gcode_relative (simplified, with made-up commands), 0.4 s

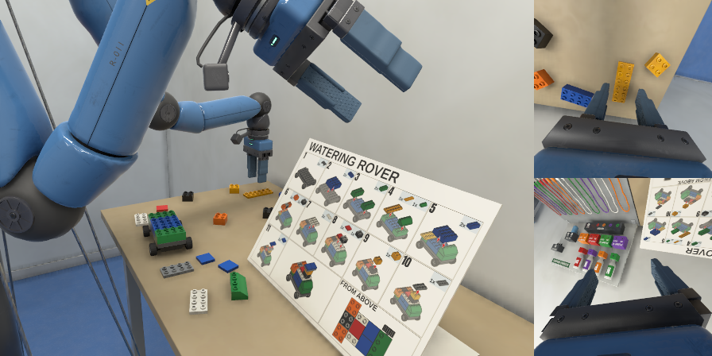R 551 -249 410, 81 -6 -58, -25 86 -44, 94. L 447 517 63, 0 0 -100, -53 85 0, 47. Base. Camera 432 -645 449, 4 95 -32, 100 -3 3

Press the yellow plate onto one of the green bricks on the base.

T2 G91 G1 X0.0 Y0.3 Z-3.4
